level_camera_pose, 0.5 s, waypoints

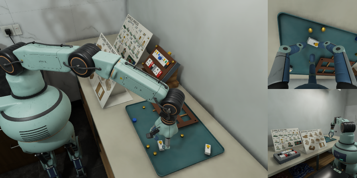R 127 717 510, -3 100 8, -10 -8 99, 39, tips 0 -28 147, 24 14 147, -24 14 146. Base. Camera 792, 0 64 77, 100 0 0
R532679378497600508490492599039t500500500i500500500m500500500 B500500500

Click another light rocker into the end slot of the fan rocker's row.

R531689378496600509487491599039
